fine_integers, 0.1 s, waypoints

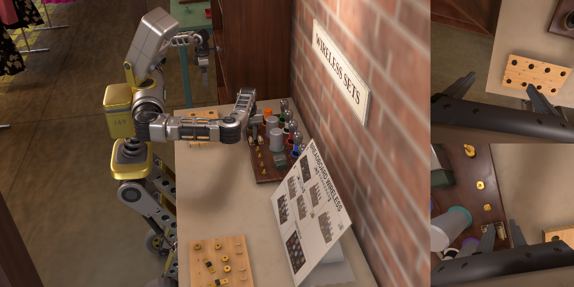R 449 -13 81, 1 0 -100, -100 -1 -1, 32. L 290 370 192, 0 0 -100, 0 -100 0, 110. Base. Camera 241 -1636 1216, 3 82 -58, 99 -9 -7
44899,-1271,8134,-22327,22044,-51,3169,28984,36990,19157,31398,11,10,11000,0,0,0

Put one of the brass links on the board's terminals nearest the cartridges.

42194,-8477,8001,-22274,22185,-22,3169,29075,36951,19148,31404,9,13,11000,63,5,-2
